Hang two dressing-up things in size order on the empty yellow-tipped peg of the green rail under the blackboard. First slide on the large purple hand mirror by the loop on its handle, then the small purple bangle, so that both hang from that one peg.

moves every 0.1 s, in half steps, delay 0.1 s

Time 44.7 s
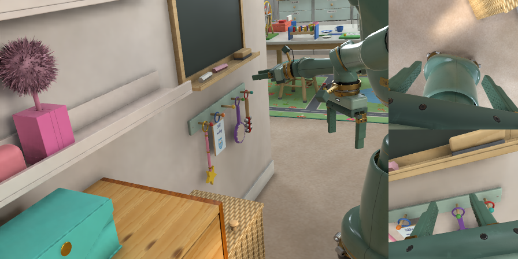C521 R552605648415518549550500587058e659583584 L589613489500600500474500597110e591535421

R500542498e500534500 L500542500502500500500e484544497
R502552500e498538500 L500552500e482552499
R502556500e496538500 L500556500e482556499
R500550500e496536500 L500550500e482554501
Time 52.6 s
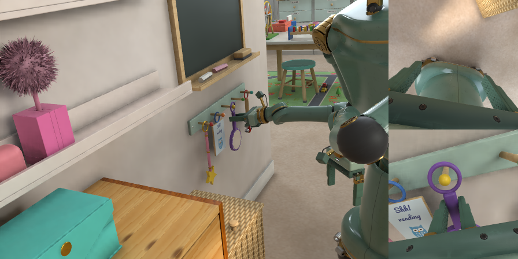C521 R519643636415517549550500587019e634627586 L588655489500600500474500597110e571581421

R463502523
R477510514
R492516505
R500512500
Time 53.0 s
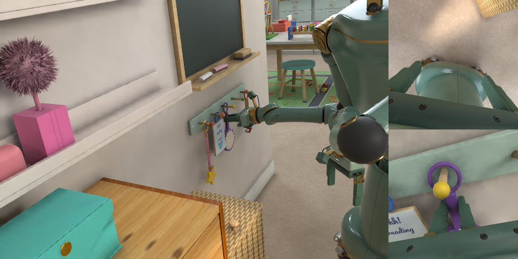C521 R514645639415517549550500587019e629629588 L588655489500600500474500597110e571581421

hold
hold
R500500500500500498521
hold
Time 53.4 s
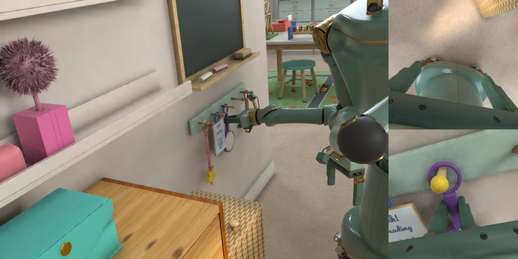C521 R514646639415518549550500587021e629629588 L588655489500600500474500597110e571581421

hold
hold
R506496498
R529492486
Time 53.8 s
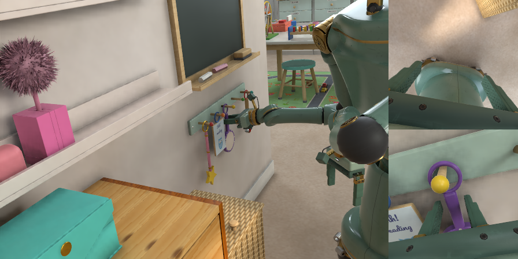C521 R514646639415518549550499587040e629629588 L588655489500600500474500597110e571581421

R554488470500500502504
R563488460
R557490458500500500500
R534494474
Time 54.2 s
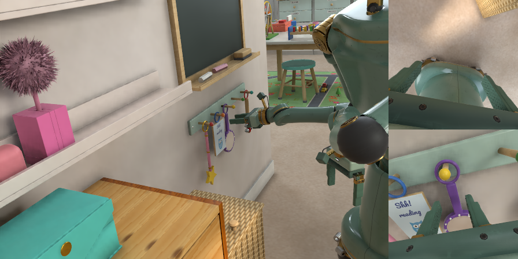C521 R526644631415518549550500587044e640626580 L588655489500600500474500597110e571581421

Re514492499
R501502490500500500504e507494514
R501514454495498492500e512494501
R500524416493496484504e515494489
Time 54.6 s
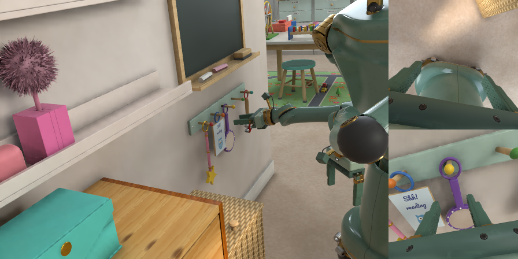C521 R527645626415520548549500587048e643624579 L588655489500600500474500597110e571581421

R493528396493494478500e506498494
R483526393491494479505e492506495
R472524390488494477500e474514494
R466522388488494475505e459520489
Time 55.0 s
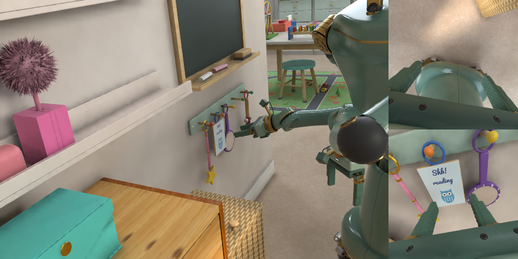C521 R524650604418536544546498589057e641625577 L588655489500600500474500597110e571581421

R466520390490492475500e451524485
R466520390490492475505e444524480
R466520388488492475500e436524476
R468518390488494475505e431520463
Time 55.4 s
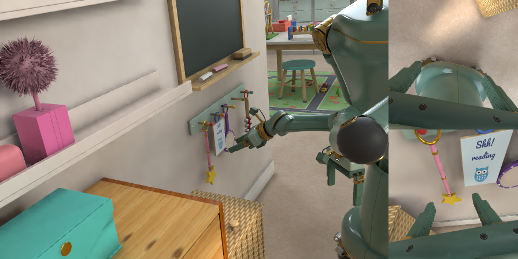C521 R517654581424553536541497591067e630630573 L588655489500600500474500597110e571581421

R468520390490494473500e429518457
R468518390488494473504e424512451
R468518388488494475500e423508453
R468518388488492475505e422502451
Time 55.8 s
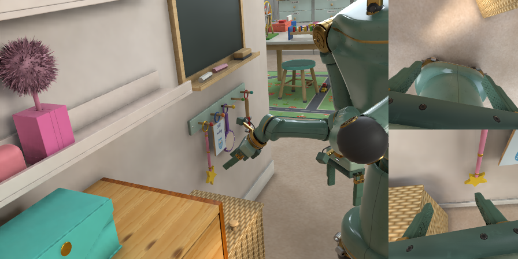C521 R510658558434569529537496593076e614633563 L588655489500600500474500597110e571581421

R470518390488492475500e420496451
R470516388488494475505e422488443
R470516390488494475500e418484447
R470516388488494473505e413478456
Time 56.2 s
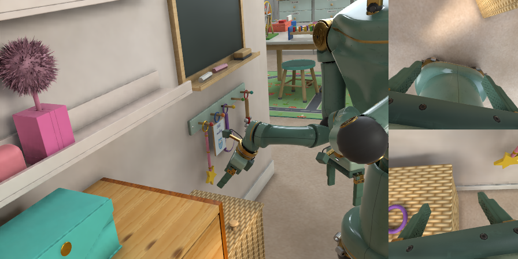C521 R503662535446582521532497595086e598631552 L588655489500600500474500597110e571581421

R470516388488492473500e409472460
R470514390488492475505e407464464
R470514388488494475500e403454465
R473512400488494477500e411448466
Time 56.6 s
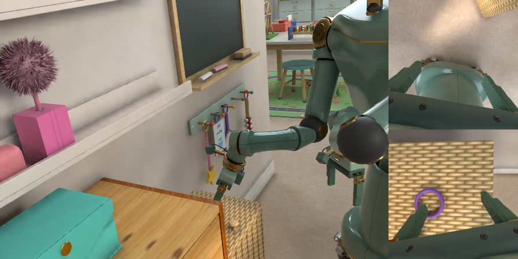C521 R497666511462592512527498596096e578623544 L588655489500600500474500597110e571581421

R486506439e446464480
hold
hold
R500500502498500498500
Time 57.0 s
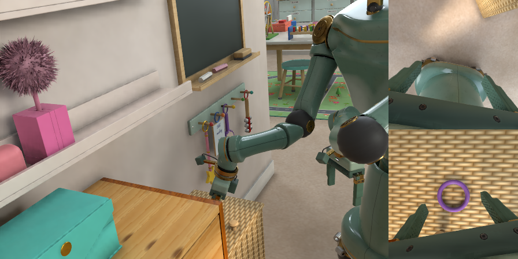C521 R495667504467594509525500597096e571619542 L588655489500600500474500597110e571581421

hold
hold
R494512502500500500496
R488524503500500502492
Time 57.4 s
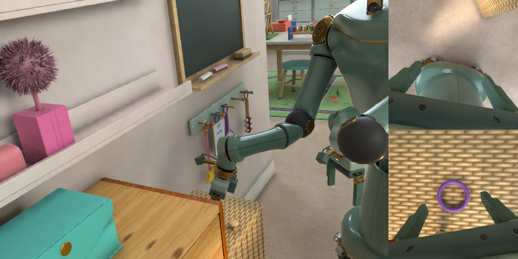C521 R494668504468594509525500597092e570618542 L588655489500600500474500597110e571581421

R484528505
R484524503498500500494
R488518503
R494512502
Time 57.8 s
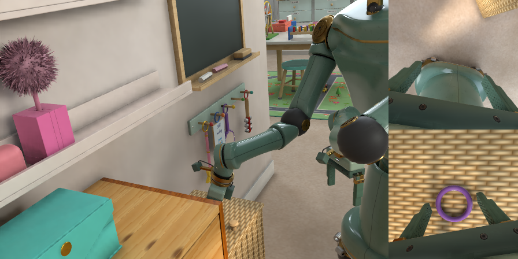C521 R491673505468594509526500597082e567617543 L588655489500600500474500597110e571581421

hold
hold
hold
R502500500500500500482
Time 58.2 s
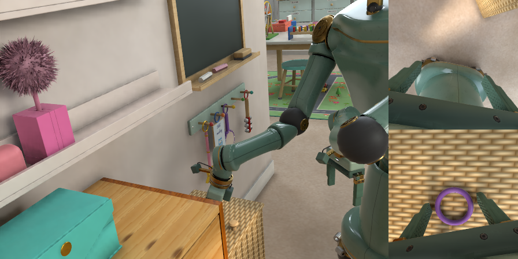C521 R491674505468594508526500597082e567617543 L588655489500600500474500597110e571581421

hold
R500498500
hold
hold
R502498500500500500496
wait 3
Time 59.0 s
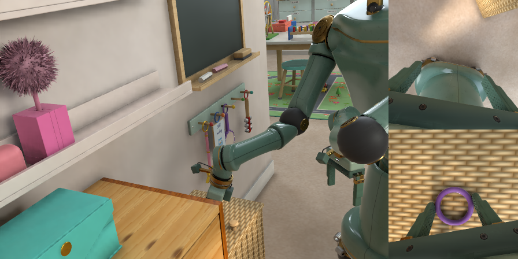C521 R491674505468594508526500597067e567617543 L588655489500600500474500597110e571581421

R502470504505502514500
R505442512512504527500
R510436525514504533500
R515444543514504533500
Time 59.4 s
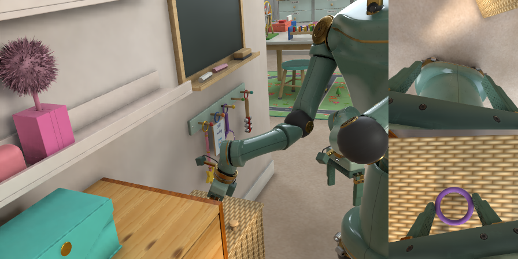C521 R492665507454588515527498596067e573621545 L588655489500600500474500597110e572581421

R525458568514506531500e554544556
R534466590514506531500e559546578
R537470602514506533500e562542590
R539470606514504533500e563532596
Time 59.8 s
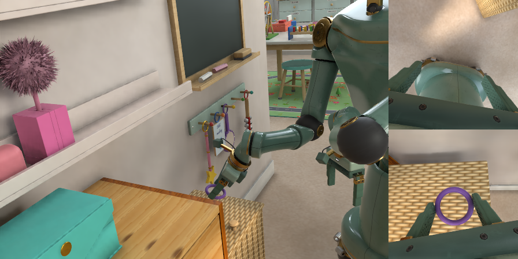C521 R497658521439576523531497595067e582628554 L588655489500600500474500597110e571581421

R539472604514504533500e559520598
R539472604514506533500e555510600
R539470604514506531500e551502601
R541470603514506531500e551494603
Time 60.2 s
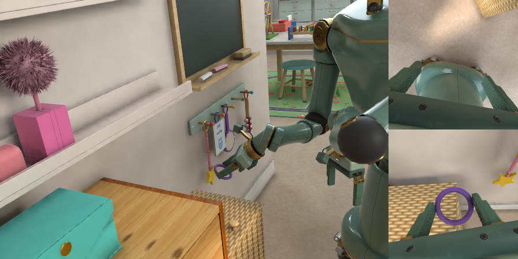C521 R506652545423555532535495593067e598633580 L588655489500600500474500597110e571581421

R541470601514506533500e551484603
R541470603514504533500e549474603
R541468603514504533500e549466599
R541468603514506533500e546460593
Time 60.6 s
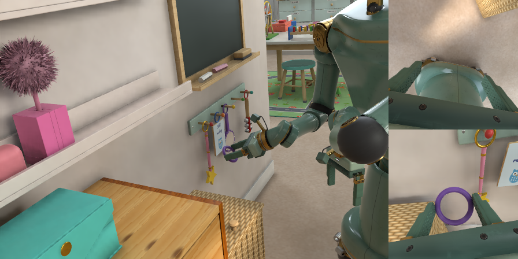C521 R515646566414533538539495592067e608628601 L588655489500600500474500597110e571581421

R541468601514506533500e544454585
R541468601514506531500e542450579
R539468604514506531500e539446571
R535470602514506531500e534448562
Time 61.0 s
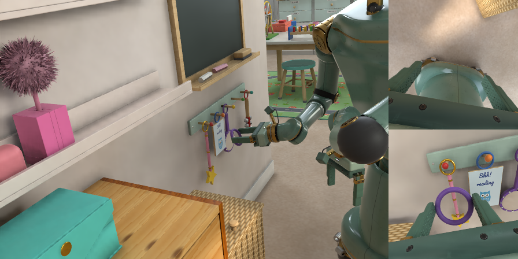C521 R523640585411512543543496590067e615620615 L588655489500600500474500597110e571581421

R531470604512506531500e530448554
R527470604512506531500e525450546
R521470607512504531500e521454539
R520470611514506531500e518460531
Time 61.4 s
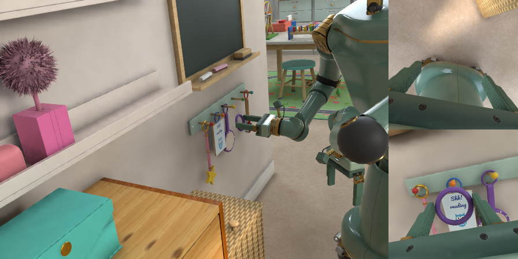C521 R529633609412486546546498589067e622606629 L588655489500600500474500597110e571581421

R518472609512506529500e516468523
R517472603512506529500e513476515
R511482565
R506492526503502508500
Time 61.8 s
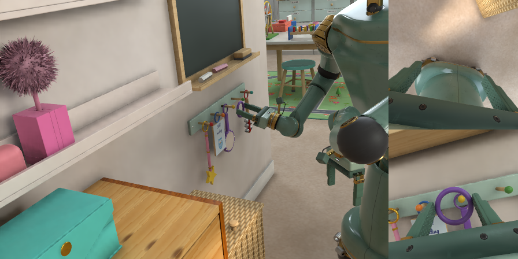C521 R532629627417467546549499587067e625601633 L588655489500600500474500597110e571581421

R502498506500502502500
hold
hold
hold
R487498511
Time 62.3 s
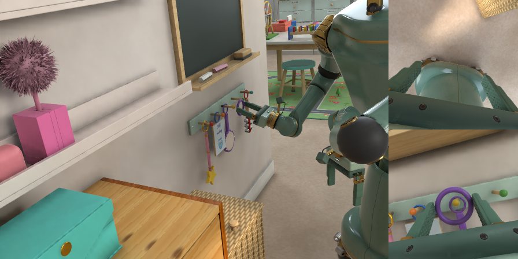C521 R532628629418466547550500587067e625601633 L588655489500600500474500597110e571581421

R471498520
R464500525
R465502522
R467504520
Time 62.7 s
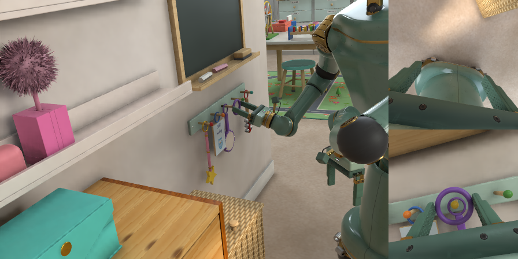C521 R527628632418466547550500587067e622601633 L588655489500600500474500597110e571581421

R471506516
R483514509
R492520505
R498518502
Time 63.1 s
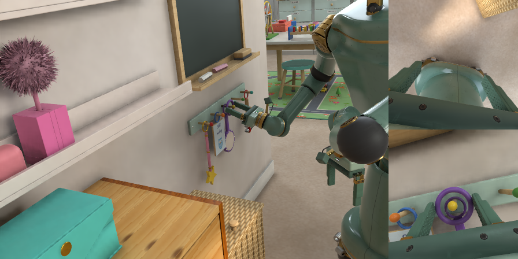C521 R521631635418466546549500587067e617604632 L588655489500600500474500597110e571581421

R500510502
hold
R500500500
hold
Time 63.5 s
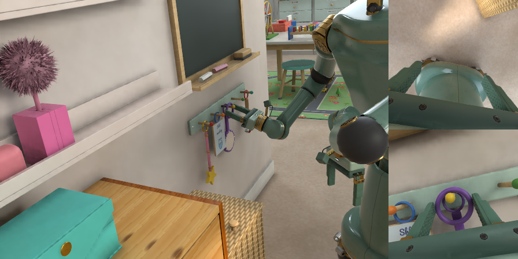C521 R521633636418466546549500587067e617604632 L588655489500600500474500597110e571581421

hold
R502498500500500500514
hold
hold
hold
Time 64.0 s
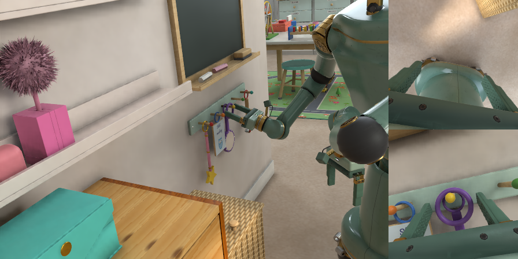C521 R521633636418466547549500587081e617604632 L588655489500600500474500597110e571581421

R504500498
R517504489
R539508479e520502495
R562510466e536502492
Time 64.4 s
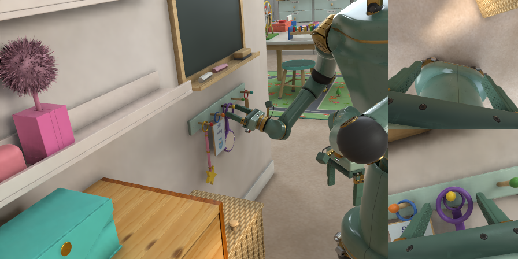C521 R525634633418466547549500587081e619605631 L588655489500600500474500597110e571581421

R577514457e549504485
R583516454e555506478
R581516456e551504476
R552510472
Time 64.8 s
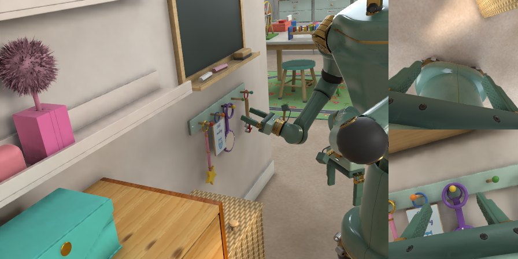C521 R541637624418467547549500587081e630605628 L588655489500600500474500597110e571581421

R519502489
hold
hold
hold
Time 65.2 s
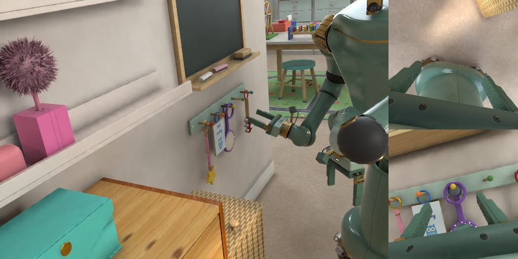C521 R544638623418466547549500587081e631605627 L588655489500600500474500597110e571581421

hold
hold
hold
hold
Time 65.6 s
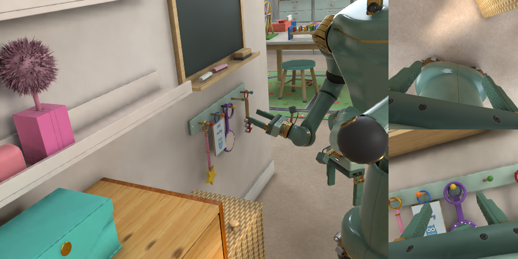C521 R544637623418466547549500587081e631605627 L588655489500600500474500597110e571581421

hold
hold
hold
hold
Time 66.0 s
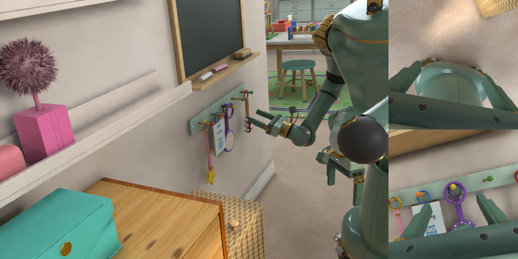C521 R544637623418466547549500587081e631605627 L588655489500600500474500597110e571581421

done
